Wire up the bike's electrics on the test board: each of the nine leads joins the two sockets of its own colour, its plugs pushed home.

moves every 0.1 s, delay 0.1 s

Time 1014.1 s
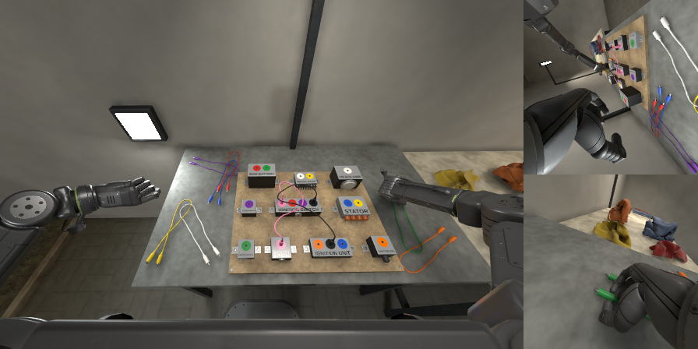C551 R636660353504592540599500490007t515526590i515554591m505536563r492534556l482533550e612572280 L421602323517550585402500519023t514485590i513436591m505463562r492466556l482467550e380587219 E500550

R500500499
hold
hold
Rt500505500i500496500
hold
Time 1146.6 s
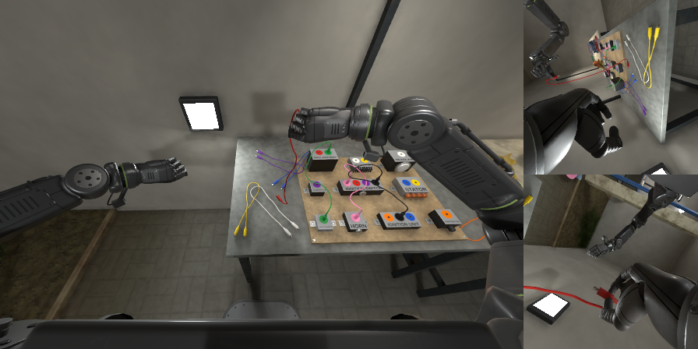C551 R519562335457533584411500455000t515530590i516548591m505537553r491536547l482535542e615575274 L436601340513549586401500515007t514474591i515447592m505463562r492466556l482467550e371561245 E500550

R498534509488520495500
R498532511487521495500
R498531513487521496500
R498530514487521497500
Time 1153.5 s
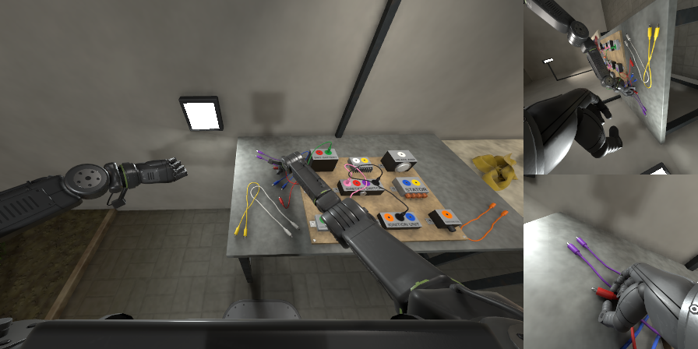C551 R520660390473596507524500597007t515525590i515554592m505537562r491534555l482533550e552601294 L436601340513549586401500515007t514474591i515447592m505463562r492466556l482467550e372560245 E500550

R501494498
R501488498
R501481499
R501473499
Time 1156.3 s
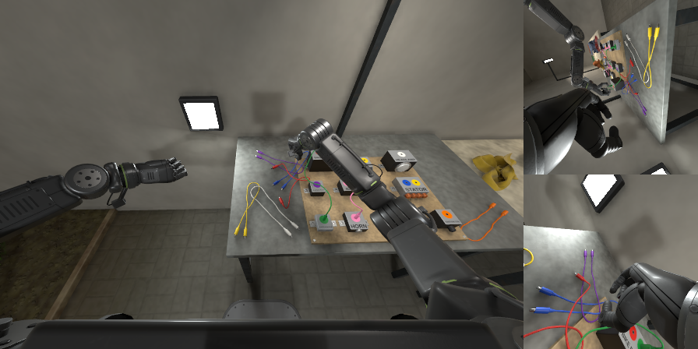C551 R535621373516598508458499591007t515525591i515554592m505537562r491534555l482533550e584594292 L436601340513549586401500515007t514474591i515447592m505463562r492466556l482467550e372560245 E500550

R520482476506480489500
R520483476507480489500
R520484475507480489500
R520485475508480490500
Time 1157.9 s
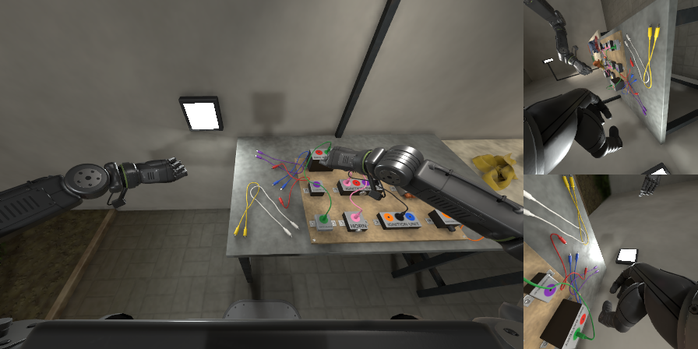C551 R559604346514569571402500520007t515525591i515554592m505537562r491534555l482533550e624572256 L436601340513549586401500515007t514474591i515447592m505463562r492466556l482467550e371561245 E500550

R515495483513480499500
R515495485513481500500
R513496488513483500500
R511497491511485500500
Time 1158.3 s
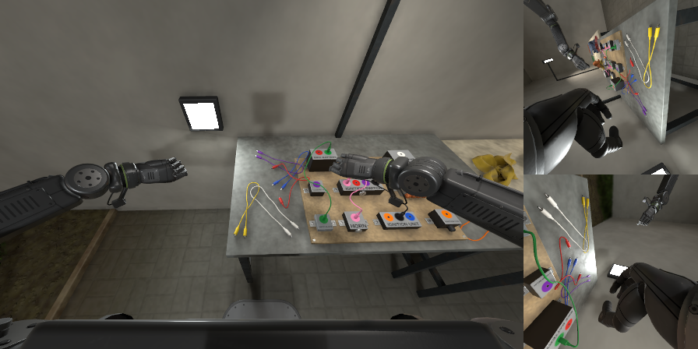C551 R563602341498558581400499498007t515525591i515554592m505537562r491534555l482533550e628562247 L436601340513549586401500515007t514474591i515447592m505463562r492466556l482467550e371561245 E500550

R508497494509488500500
R505497495507491501500
hold
hold
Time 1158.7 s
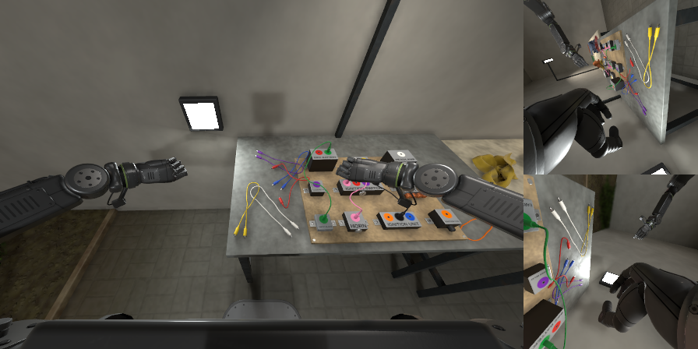C551 R565601340488551585401499486007t515525591i515554592m505537562r491534555l482533550e629560244 L436601340513549586401500515007t514474591i515447592m505463562r492466556l482467550e371561245 E500550

hold
R500499499500499500500
hold
hold
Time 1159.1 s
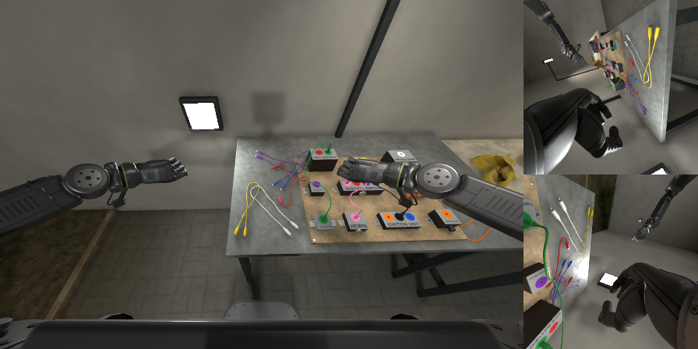C551 R565601340487550585401499485007t515525591i515554592m505537562r491534555l482533550e629560244 L436601340513549586401500515007t514474591i515447592m505463562r492466556l482467550e371561245 E500550

hold
B502497503
B507487513
B514474528
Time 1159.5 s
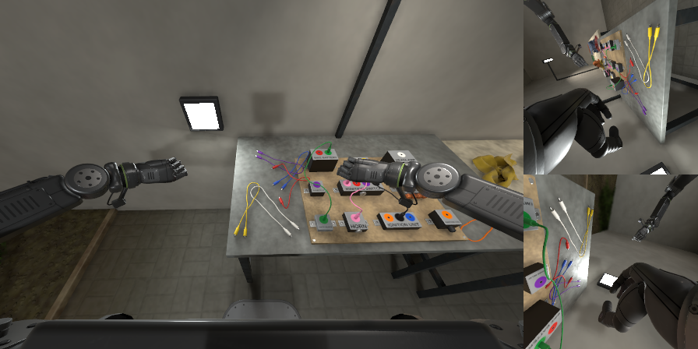C551 R565601340487550586401500485007t515525591i515554592m505537562r491534555l482533550e630560245 L436601341513549586401500515007t514474591i515447592m505463562r492466556l482467550e373561246 E500550

B521461541
B526453550
B529449554
B528450553
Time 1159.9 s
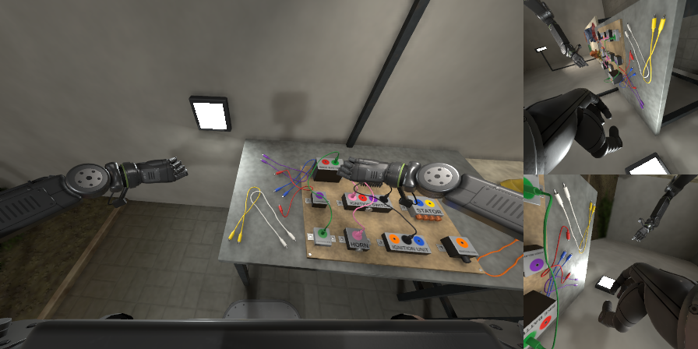C551 R565601340487550585401499485007t515525591i515554592m505537562r491534555l482533550e628560245 L436601341513549586401500515007t514474591i515447592m505463562r492466556l482467550e371561246 E500550

B525455548
B520464538
B513476526
B506490511
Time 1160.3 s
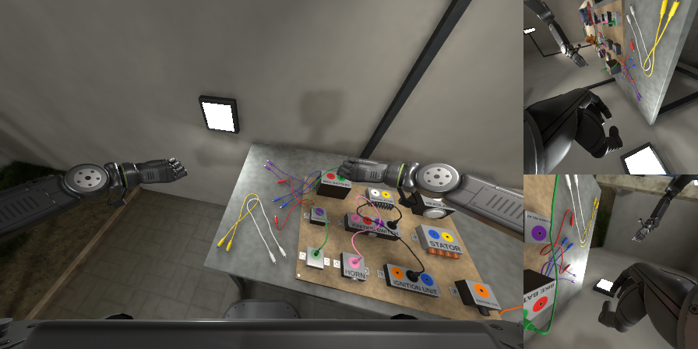C551 R564602340487551585401499485007t515525591i515554592m505537562r491534555l482533550e627560243 L435601340513550586401499515007t514474591i515447592m505463562r492466556l482467550e370560244 E500550

hold
hold
hold
hold
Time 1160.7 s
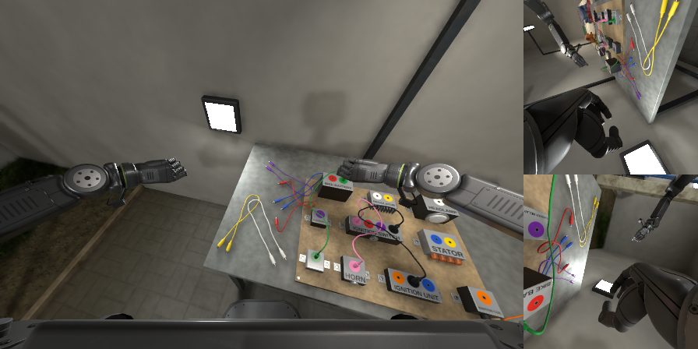C551 R565601340487550585401500485007t515525591i515554592m505537562r491534555l482533550e630560245 L436601340513549586401500515007t514474591i515447592m505463562r492466556l482467550e372561245 E500550

hold
hold
hold
hold
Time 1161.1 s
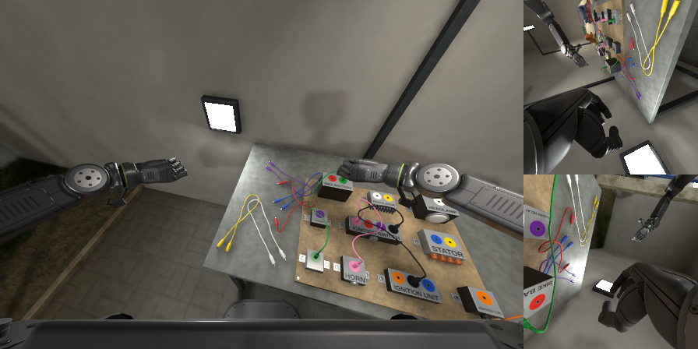C551 R565601340487550585401499485007t515525591i515554592m505537562r491534555l482533550e628560244 L436601340513550586401500515007t514474591i515447592m505463562r492466556l482467550e371561245 E500550

R498498499498502500500
R497497501496504499500
R496497503493507499500
R494498505490510499500
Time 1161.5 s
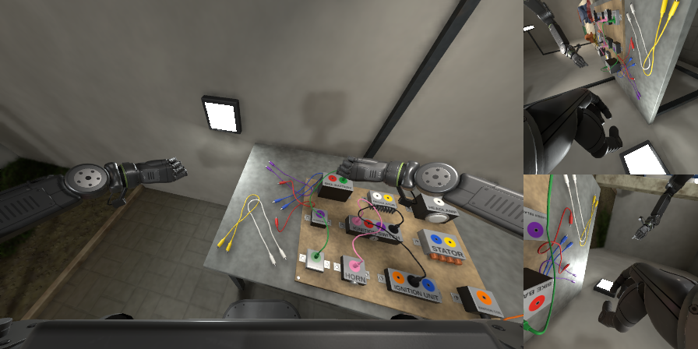C551 R564601341490554584401499489007t515525591i515554592m505537562r491534555l482533550e628560245 L436601340513549586401500515007t514474591i515447592m505463562r492466556l482467550e371561245 E500550

R491500508487514500500
R489502510485517500500
R488504513484518500500
R487505514484519501500
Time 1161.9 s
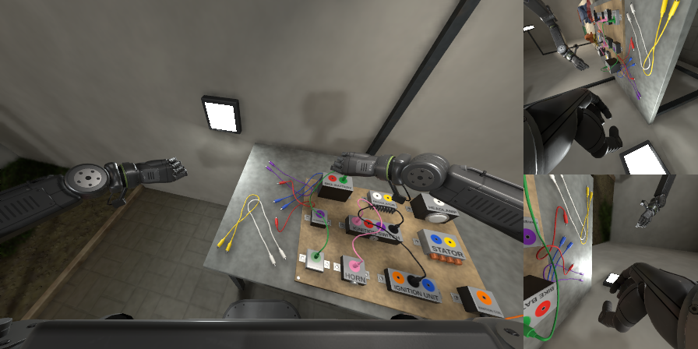C551 R562602343503567575400499505007t515525591i515554592m505537562r491534555l482533550e627565252 L436601340513549586401500515007t514474591i515447592m505463562r492466556l482467550e371561245 E500550

R486506516484519502500
R486507516485519503500
R485509517485519504500
R485510516485519505500
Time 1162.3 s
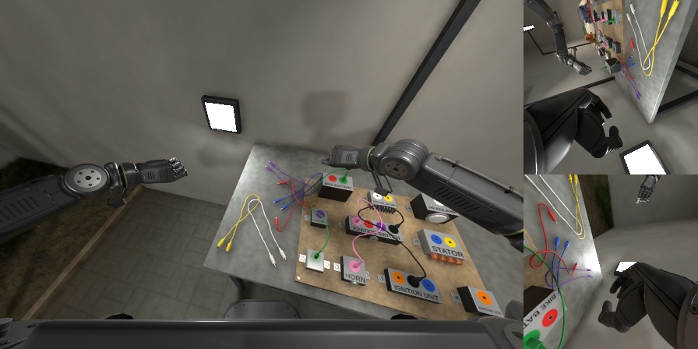C551 R557605349515579559403499526007t515525591i515554592m505537562r491534555l482533550e622573262 L436601340513550586401500515007t514474591i515447592m505463562r492466556l482467550e371561245 E500550

R484512517485518505500
R484513517485518506500
R483515517485518507500
R484517517485518508500
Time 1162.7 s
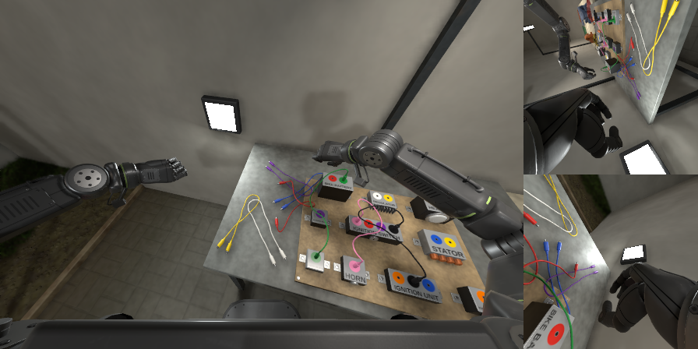C551 R552610354520589540411499546007t515525591i515554592m505537562r491534555l482533550e614580272 L436601340513550586401500515007t514474591i515447592m505463562r492466556l482467550e372561245 E500550

R484519517486518509500
R485520517487518509500
R485521517488518510500
R485522517488518510500
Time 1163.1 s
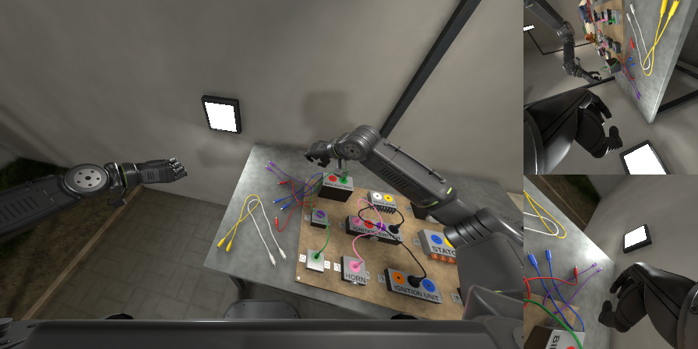C551 R547617359517596521422500563007t515525591i515554592m505537562r491534555l482533550e606585280 L436601340513550586401500515007t514474591i515447592m505463562r492466556l482467550e372560245 E500550

R485524517488518511500
R486526516489517512500
R486528515490517513500
R487530514491518513500
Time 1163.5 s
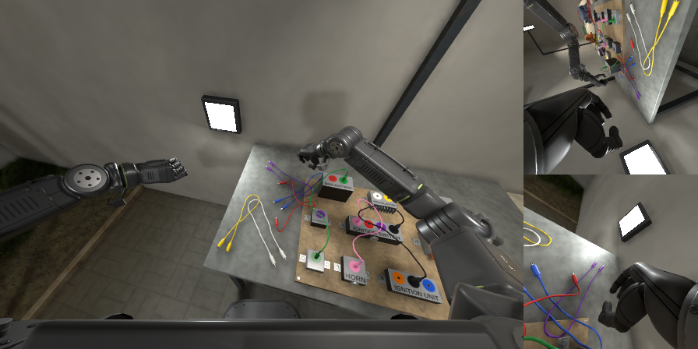C551 R542625365506600505437500577007t515525591i515554592m505537562r491534555l482533550e598590285 L436601340513550586401500515007t514474591i515447592m505463562r492466556l482467550e372560245 E500550

R488533513491518513500
R488535512492518513500
R488537511492518514500
R488539509493518515500
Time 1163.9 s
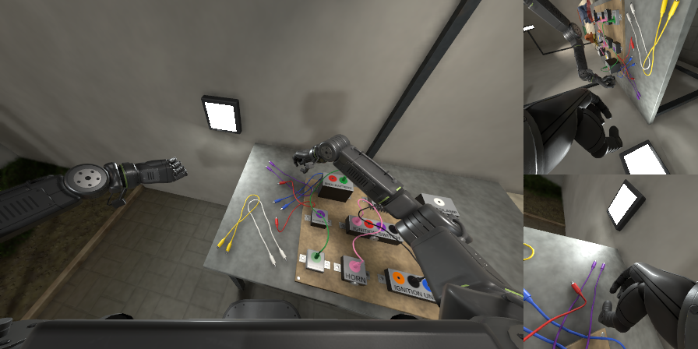C551 R537637369491599495454500589007t515525591i515554592m505537562r491534555l482533550e590596286 L436601340513550586401500515007t514474591i515447592m505463562r492466556l482467550e372560245 E500550

R490537507495516514500
R491534504496514512500
R492528501498510508500
R492522499499506505500
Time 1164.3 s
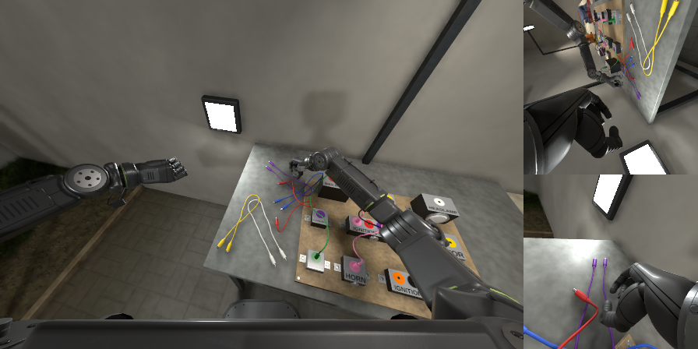C551 R533649371476597492469500595007t515525591i515554592m505537562r491534555l482533550e584601285 L436601340513550586401500515007t514474591i515447592m505463562r492466556l482467550e372560245 E500550

R495513498500503502500e494504500
Re498500501
R500502499
hold
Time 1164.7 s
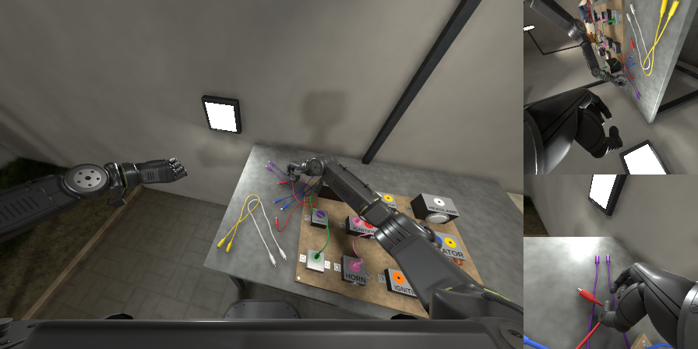C551 R531652371474596492472500596007t515525591i515554592m505537562r491534555l482533550e583602285 L436601340513549586401500515007t514474591i515447592m505463562r492466556l482467550e372560245 E500550

hold
hold
R494503497500502502500
R488506495499504504500
R484511493499506506500
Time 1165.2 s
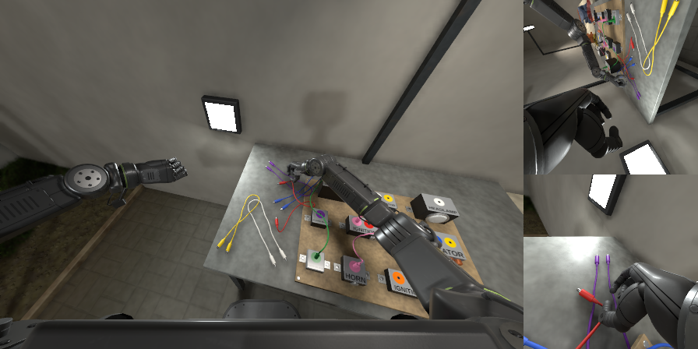C551 R531653371473596492473500596007t515525591i515554592m505537562r491534555l482533550e582603285 L436601340513549586401500515007t514474591i515447592m505463562r492466556l482467550e372560245 E500550

R484513493499507506500
R488514494
R493514496
R497512498
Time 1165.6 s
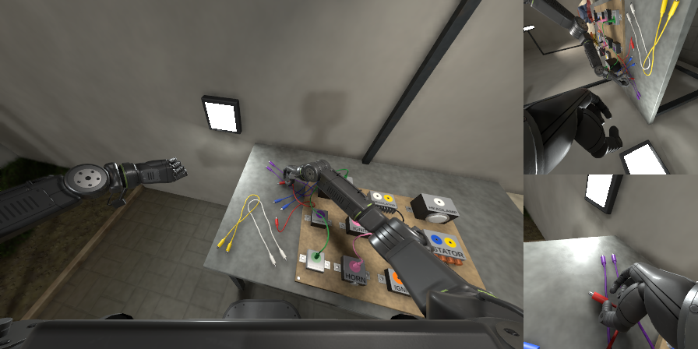C551 R525657369467594493479500598007t515525591i515554592m505537562r491534555l482533550e579606283 L436601340513549586401500515007t514474591i515447592m505463562r492466556l482467550e372560245 E500550

R500511499
hold
hold
hold
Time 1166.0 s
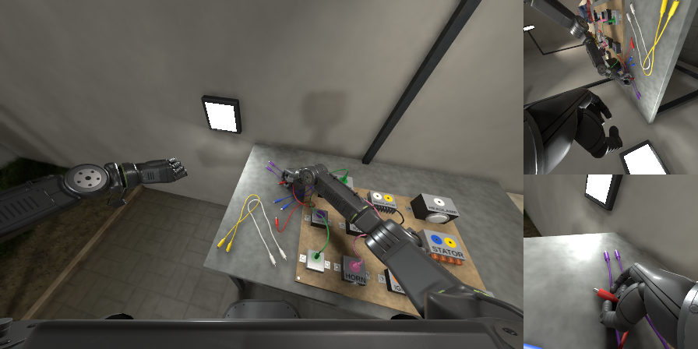C551 R525660369467594493479500598007t515525591i515553591m505537562r491534555l482533550e578607283 L436601340513549586401500515007t514474591i515447592m505463562r492466556l482467550e372560245 E500550

hold
Rt500504500i501495500
hold
hold
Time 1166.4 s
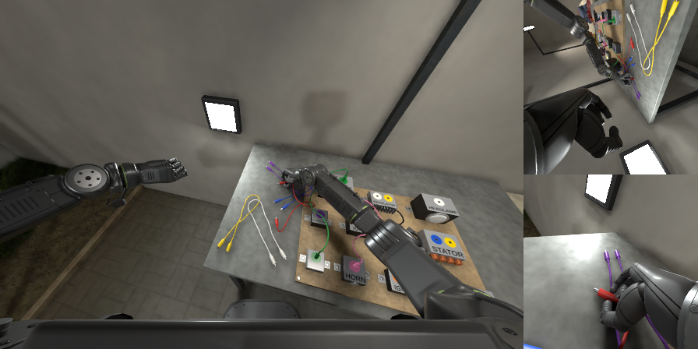C551 R525660369467594493479500598005t515527591i515551591m505537562r491534555l482533550e578607283 L436601340513549586401500515007t514474591i515447592m505463562r492466556l482467550e372561245 E500550

Rt500498500i500496501
Rt500504498i500495498m500500499r500500499l500500499
Rt501511494i502489494m500500497r500500497l501500498
Rt502518490i503485490
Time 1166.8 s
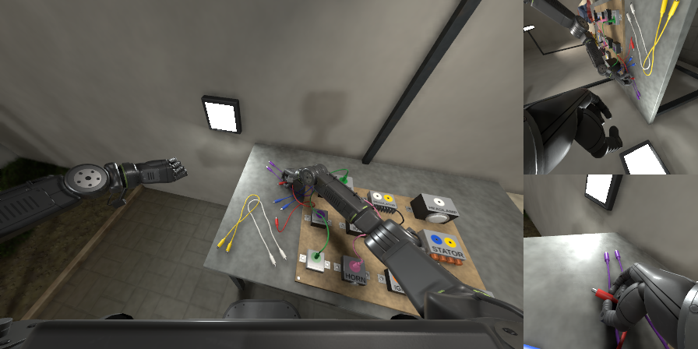C551 R525660369467594493479500598002t515527590i515548591m505537562r491534555l482533549e578607283 L436601340513549586401500515007t514474591i515447592m505463562r492466556l482467550e372560245 E500550

Rm500500497l501501498
Rm500500497r500500498l501500498
Ri502485491r500500498
Rm500500497r500500498l500500498
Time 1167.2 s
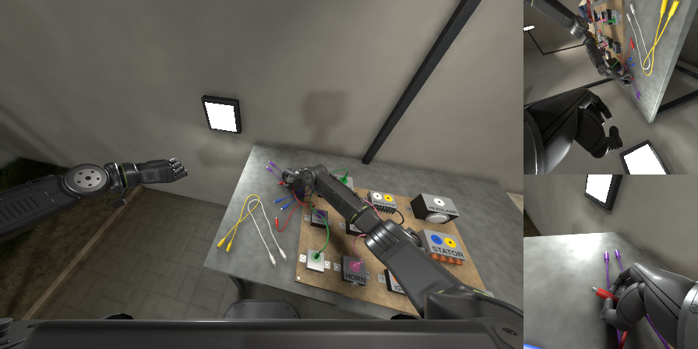C551 R525661369467594493479500598000t515529590i516548591m505537558r492534552l483533547e578607283 L436601340513549586401500515007t514474591i515447592m505463562r492466556l482467550e372560245 E500550

R501500499r500500498l500500498
R501499499
R501496499t502516491i503484490m500500498r500500498l500501498
R501489499
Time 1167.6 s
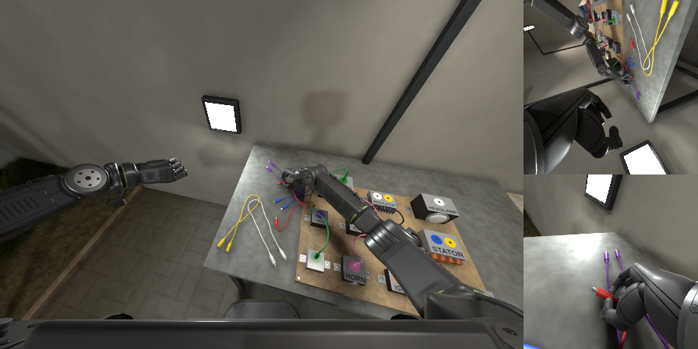C551 R525660369467594493479500598000t515529590i516547591m506537555r492534550l482533544e578607283 L436601340513549586401500515007t514474591i515447592m505463562r492466556l482467550e372560245 E500550

R501480499
R500474499m500501498r500501499l500501499
R501473498
R501478499
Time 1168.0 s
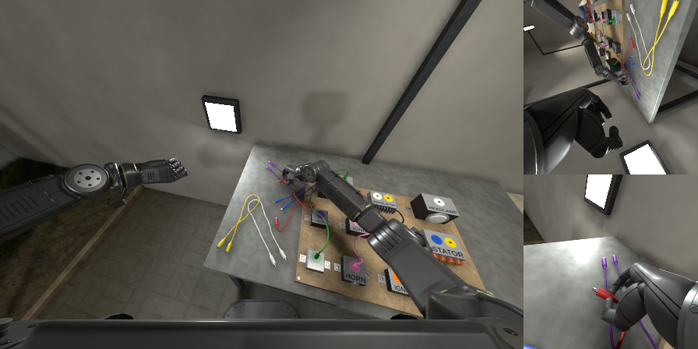C551 R525653369467594493480500598001t515529590i515547592m506537553r492534548l482535543e581606283 L436601340513549586401500515007t514474591i515447592m505463562r492466556l482467550e372560245 E500550

hold
Rr500501499
hold
hold
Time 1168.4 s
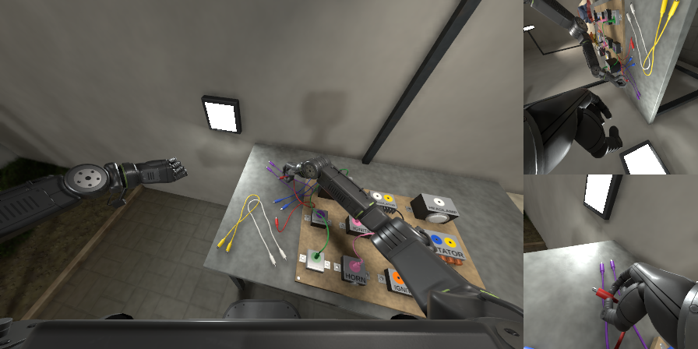C551 R525650369467594493479500598001t515529590i515547592m506538553r492535547l482535543e582605283 L436601340513549586401500515007t514474591i515447592m505463562r492466556l482467550e372560245 E500550

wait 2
R501490498
R501480498
R502466498501499497500
R505457498501497493500
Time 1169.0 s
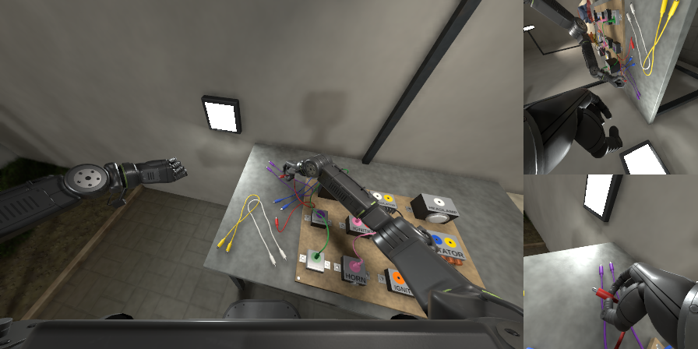C551 R525645369468594494479500598001t515529590i515547592m506538553r492535547l482535543e583604284 L436601340513549586401500515007t514474591i515447592m505463562r492466556l482467550e372560245 E500550

R508454497503495488500
R513455496504493483500
R517462495506492480500
R520468494506492479500
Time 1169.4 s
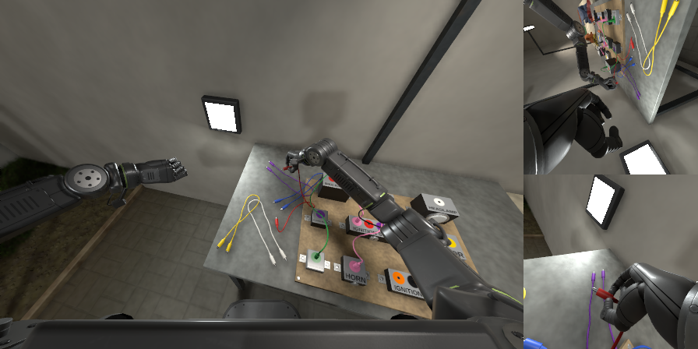C551 R529631368484599496473499596001t515529590i515547592m506538553r492535547l482535543e587598287 L436601340513549586401500515007t514474591i515447592m505463562r492466556l482467550e372560245 E500550

R522475493507492479500e516480505
R524479492508492479500
R525483492508491479500
R526486492509491479500
